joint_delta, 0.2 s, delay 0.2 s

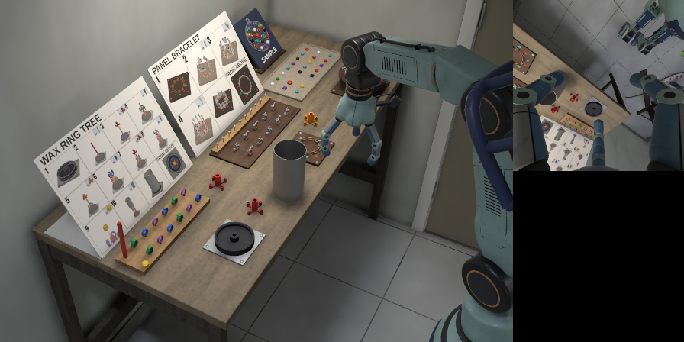R joints 41 1 100 6 72 -132, 313 -257 290, 0 -1 -100, 1 100 -1, 105, tips 0 -64 147, 51 30 147, -51 30 147. Torso joints 228. Base. Camera 217 892 1186, 21 -73 -65, -96 -28 1

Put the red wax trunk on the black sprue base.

R349508507486470661468t500513500i483490500m517490500
